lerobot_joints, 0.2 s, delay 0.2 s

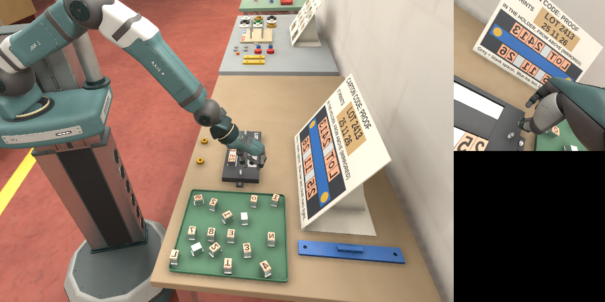R joints -72 54 90 -3 11, 240 629 64, -11 6 -99, 45 89 1, 15, tips 15 26 124, 15 68 125, 6 43 74. Torso joints 765. Base. Camera 885 461 671, -77 11 -63, 18 98 -5
{"j1.pos": -72.1, "j2.pos": 54.4, "j3.pos": 90.2, "j4.pos": -2.7, "j5.pos": 11.5, "grip.pos": 16, "thumb_x.pos": 14.6, "thumb_y.pos": 25.7, "thumb_z.pos": 124.4, "index_x.pos": 15.2, "index_y.pos": 67.7, "index_z.pos": 125.4, "middle_x.pos": 6.3, "middle_y.pos": 43.5, "middle_z.pos": 74.1, "t1.pos": 764.8, "forward.pos": 0.0, "left.pos": 0.0, "turn_left.pos": 0.0}

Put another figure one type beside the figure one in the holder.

{"j1.pos": -65.2, "j2.pos": 62.6, "j3.pos": 71.9, "j4.pos": 8.2, "j5.pos": 4.5, "grip.pos": 16, "thumb_x.pos": 14.7, "thumb_y.pos": 25.4, "thumb_z.pos": 124.4, "index_x.pos": 14.6, "index_y.pos": 67.4, "index_z.pos": 125.2, "middle_x.pos": 6.5, "middle_y.pos": 43.9, "middle_z.pos": 73.7, "t1.pos": 764.8, "forward.pos": -0.1, "left.pos": 0.0, "turn_left.pos": 0.0}
